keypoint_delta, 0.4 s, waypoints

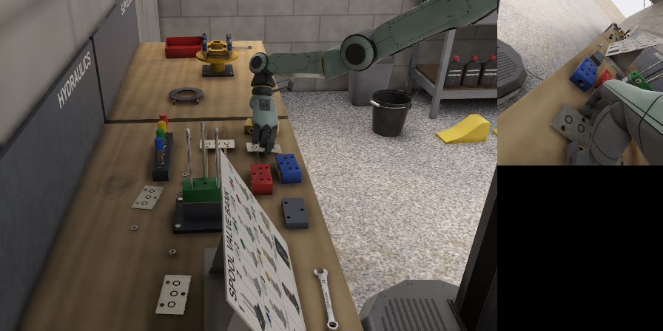R 55 725 1364, -11 99 0, 11 1 -99, 37, tips 20 17 138, 20 96 138, 8 52 90, -13 49 79. Base. Camera 733, 0 50 87, 100 -1 0

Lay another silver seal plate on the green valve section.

R500509499501499495499500509t501505492i502494494m500500500r500500500 B500500500
